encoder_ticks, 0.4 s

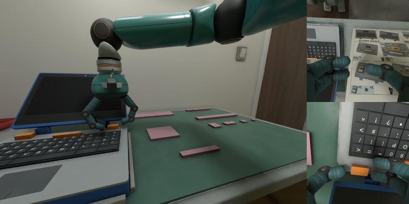R joints 114 36 -81 91 95 -84 -22, 484 15 45, -1 0 -100, -20 98 0, 41, tips 0 -28 129, 12 31 132, -12 28 131. L joints 108 104 -52 119 118 -107 -42, 371 342 250, 0 1 -100, 1 100 1, 24, tips 0 22 129, 12 -20 131, -12 -20 130. Torso joints 402. Base. Camera 188 -23 166, 95 -25 -18, -25 -97 0
3351,2463,1124,3089,3125,1093,1798,41,0,-28,129,12,31,132,-12,28,131,3278,3226,1453,3400,3395,826,1569,24,0,22,129,12,-20,131,-12,-20,130,402,0,0,2048

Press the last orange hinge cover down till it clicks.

3348,2502,1129,3127,3129,1089,1881,39,0,-29,130,12,27,131,-12,27,130,3278,3226,1453,3400,3395,826,1568,24,0,22,129,12,-20,131,-12,-20,131,402,0,0,2048
